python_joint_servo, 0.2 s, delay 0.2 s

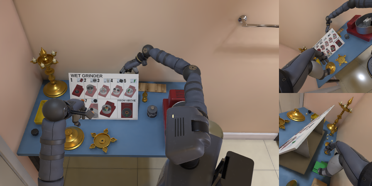R joints 83 75 -86 60 122 -63 -43, 548 -556 149, -5 16 -99, 93 38 1, 65, tips 15 7 124, 24 87 126, 6 87 125, -10 40 66, -22 39 60. L joints 99 20 -49 85 99 -98 -3, 485 22 457, 0 0 -100, -28 96 0, 20, tips 15 -30 124, 24 -65 125, 6 -65 125, -10 -41 66, -22 -39 59. Torso joints 629. Base. Camera 59 448 1254, 26 -62 -75, -91 -41 3
right.servo_j([1.445, 1.311, -1.505, 1.047, 2.135, -1.097, -0.755])
right.gripper.move(0.065)
right.move_thumb(0.015, 0.007, 0.124)
right.move_index(0.024, 0.087, 0.126)
right.move_middle(0.006, 0.087, 0.125)
right.move_ring(-0.010, 0.040, 0.066)
right.move_little(-0.022, 0.039, 0.060)
left.servo_j([1.733, 0.357, -0.855, 1.477, 1.730, -1.705, -0.047])
left.gripper.move(0.020)
left.move_thumb(0.015, -0.030, 0.124)
left.move_index(0.024, -0.065, 0.125)
left.move_middle(0.006, -0.065, 0.125)
left.move_ring(-0.010, -0.041, 0.066)
left.move_little(-0.022, -0.039, 0.059)
torso.move(0.629)
base.move(0.000, 0.000, 0.000)

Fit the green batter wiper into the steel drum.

right.servo_j([1.272, 1.204, -1.539, 0.828, 2.339, -1.025, -1.008])
right.move_little(-0.021, 0.039, 0.060)
left.servo_j([1.730, 0.359, -0.855, 1.481, 1.729, -1.704, -0.046])
left.move_little(-0.021, -0.039, 0.058)
torso.move(0.630)
